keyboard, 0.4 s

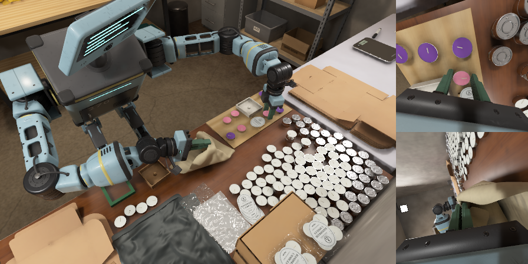R 19 683 536, 92 25 31, -24 97 -8, 3. L 296 765 768, -1 100 0, 16 0 -99, 41. Base. Camera 789, -1 76 65, 100 2 0

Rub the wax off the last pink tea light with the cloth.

L> x10
